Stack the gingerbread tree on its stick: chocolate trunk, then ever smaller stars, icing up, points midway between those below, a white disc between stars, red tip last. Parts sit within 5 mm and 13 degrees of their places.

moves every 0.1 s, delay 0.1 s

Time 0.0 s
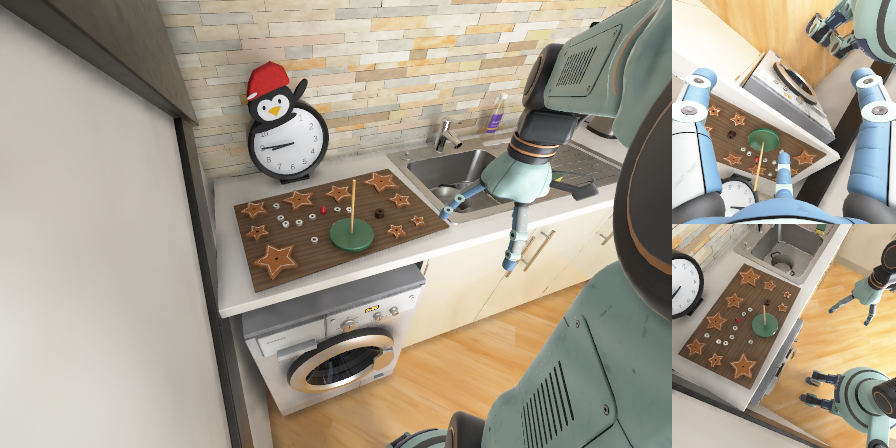C543 R572590344501600500413501451142t500418647i571541647m429541647e540511264

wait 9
Rt500501500i499499500m501499500
Ri496498501m504498501
Rt500519506i493496502m508495503
Rt500523507i493496502m508495503
Rt500523506i493496502m508496502
Rt500524503i494497500
Rt500524501i495497500m504498500
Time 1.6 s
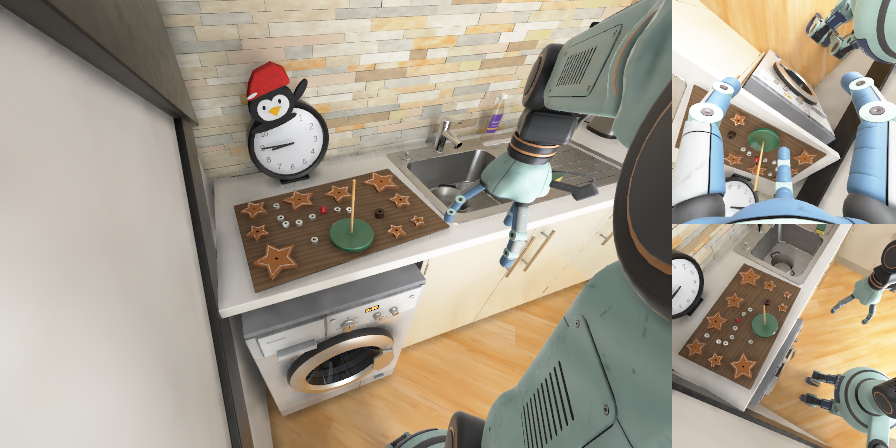C543 R572590344501600500413501451117t500442654i562536649m439535650e540511264

Rt500524500i495497500m504498500
Rt500523498i495497500m504498500
Rt500524495i494497499m504497499
Rt500525493i495497500m504497500
Rt500522491i495497499m504497499
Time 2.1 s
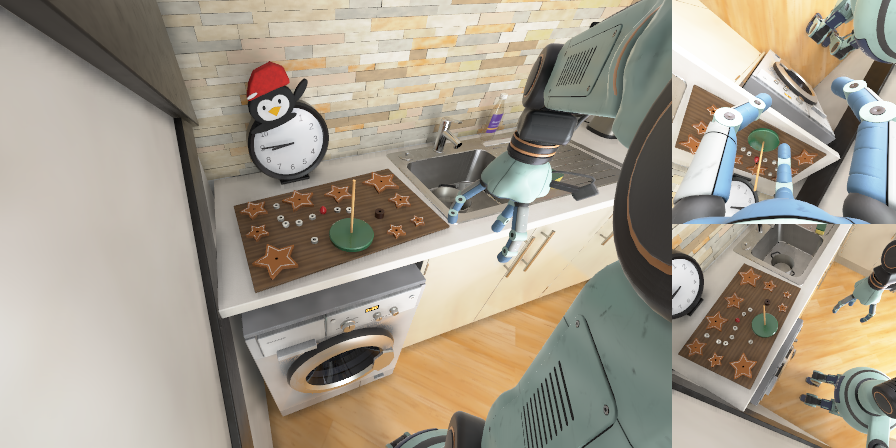C543 R572590344501600500413501451077t500484650i553531648m446531649e540511264

Rt500516492i495497499m505497499
Ri495497499
R498500498t500503498i495497499m505498499 B501498499
R496500495i497498499m505498499 B503496499
R495500493m505497498 B505493498
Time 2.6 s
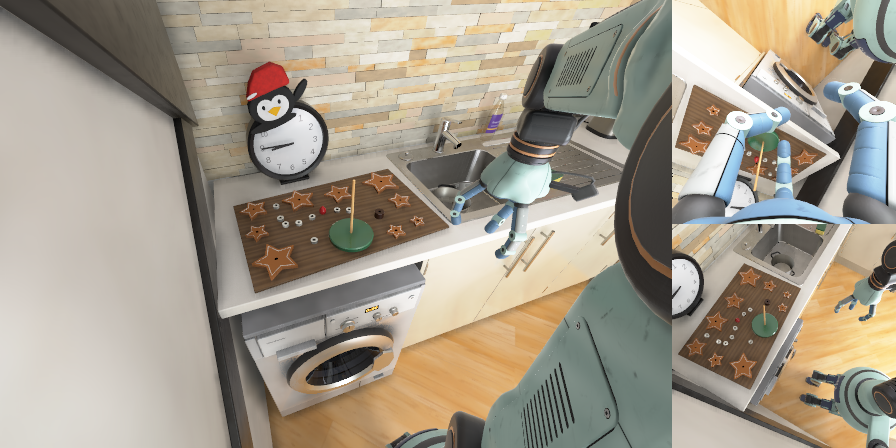C543 R572590343501600501413501451057t500499643i547527647m452528648e540511264

R494500492500499500500 B506491497
R493500491 B507489496
R493501489 B507489496
R493500490500499500500 B507490497
R494500491 B506491497
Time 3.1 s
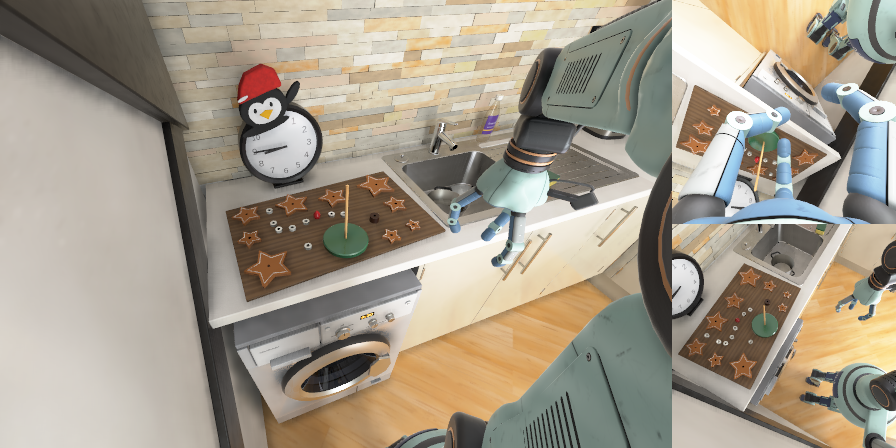C543 R568590338501600501414501450053t500499643i545526647m456525646e537511256

R495500493 B505493498
R497500496
hold
hold
hold
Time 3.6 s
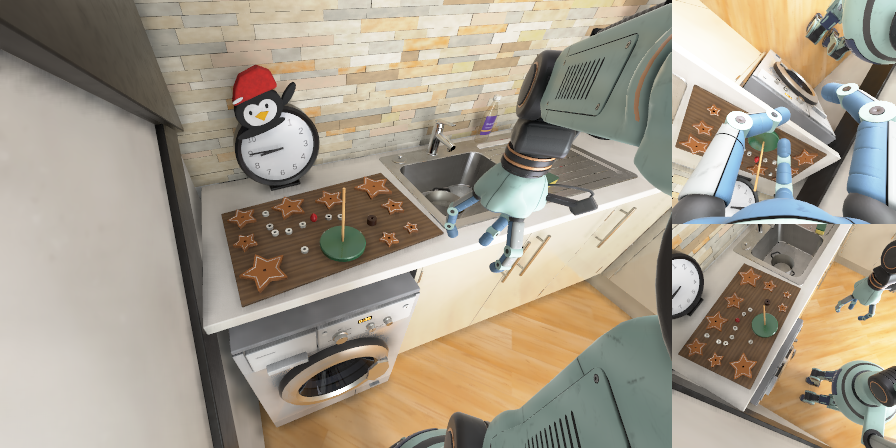C543 R566590336501600501414501449053t500499643i545526647m456525646e537511254

hold
R497506511500503502500
R493513521501507504500
R490520533502510505500
R488525540502512507500
